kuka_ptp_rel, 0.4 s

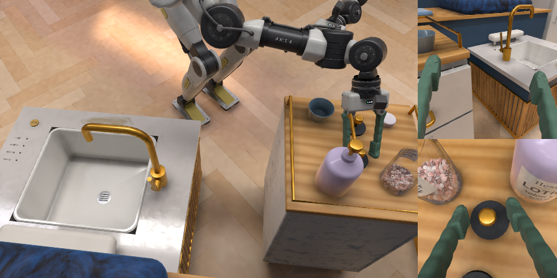R joints 86 -4 -49 54 23 -80 -129, 831 -124 443, 52 -32 -79, -53 -85 0, 52. L joints 67 45 -76 95 -6 32 -153, 485 47 433, 15 -99 -7, -98 -14 -14, 124. Torso joints 269. Camera 943 -703 1191, -44 34 -83, 62 78 -1

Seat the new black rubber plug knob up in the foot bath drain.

R: PTP_REL {A1 0.05, A2 -0.11, A3 0.10, A4 -0.31, A5 -0.18, A6 0.16, A7 0.11}
R: GRIP(12.3)
